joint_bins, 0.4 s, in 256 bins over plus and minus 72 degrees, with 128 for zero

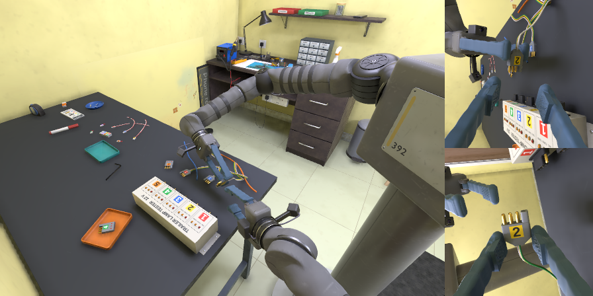R joints 62 60 -83 75 -65 103 -56, 459 -272 100, -31 86 -40, 19 -36 -91, 31. L joints 55 29 -82 109 -128 25 81, 465 -158 127, 20 -91 -36, -4 36 -93, 46. Camera 589 241 629, -18 -78 -60, -97 23 -1

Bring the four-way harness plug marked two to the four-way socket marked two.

147 127 119 155 83 114 162 45 164 123 114 127 144 176 113 94
